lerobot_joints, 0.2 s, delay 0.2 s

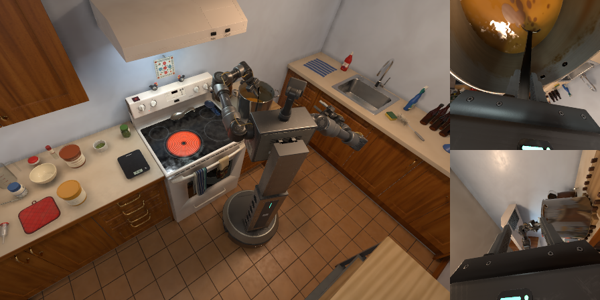R joints -38 61 21 94 15 59 -21, 419 -534 1173, 70 64 32, 28 16 -95, 60. L joints 104 10 -95 78 -56 29 24, 570 -60 1211, -8 -56 -82, 57 -70 42, 21. Torso joints 866. Base. Camera -791 603 2302, 60 -20 -78, -22 -97 7
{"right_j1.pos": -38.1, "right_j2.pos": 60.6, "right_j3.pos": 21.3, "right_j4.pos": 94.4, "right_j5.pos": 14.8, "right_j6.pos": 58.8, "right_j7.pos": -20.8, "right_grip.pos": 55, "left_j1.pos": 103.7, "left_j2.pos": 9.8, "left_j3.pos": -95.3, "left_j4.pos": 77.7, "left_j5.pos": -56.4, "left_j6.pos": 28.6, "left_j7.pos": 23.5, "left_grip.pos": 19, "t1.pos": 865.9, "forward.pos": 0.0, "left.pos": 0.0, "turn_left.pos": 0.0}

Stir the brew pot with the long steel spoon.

{"right_j1.pos": -38.2, "right_j2.pos": 60.5, "right_j3.pos": 21.4, "right_j4.pos": 94.3, "right_j5.pos": 14.8, "right_j6.pos": 59.0, "right_j7.pos": -20.8, "right_grip.pos": 55, "left_j1.pos": 109.8, "left_j2.pos": 10.3, "left_j3.pos": -99.4, "left_j4.pos": 78.7, "left_j5.pos": -64.6, "left_j6.pos": 25.7, "left_j7.pos": 24.9, "left_grip.pos": 0, "t1.pos": 866.0, "forward.pos": 0.0, "left.pos": 0.0, "turn_left.pos": 0.0}
